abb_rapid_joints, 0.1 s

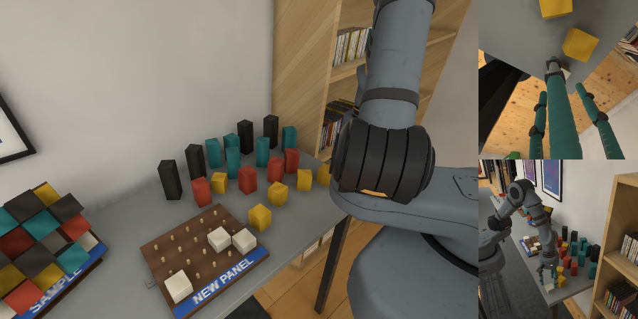R joints -32 95 37 117 -8 30 -144, 348 -212 68, 0 0 -100, 96 -27 0, 72. Torso joints 832. Base. Camera 89 398 557, 65 -49 -57, -63 -77 -5
MoveAbsJ [-32.5,94.6,37.0,117.2,-8.0,29.7,-143.6], vmax, fine, tool0;
g_MoveTo 72.1;
Set_torso [832.3];
Set_base [0.0,0.0,0.0];

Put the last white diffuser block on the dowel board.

MoveAbsJ [-32.8,94.8,39.2,117.1,-7.5,27.4,-142.7], vmax, fine, tool0;
Set_base [-0.1,0.0,0.0];
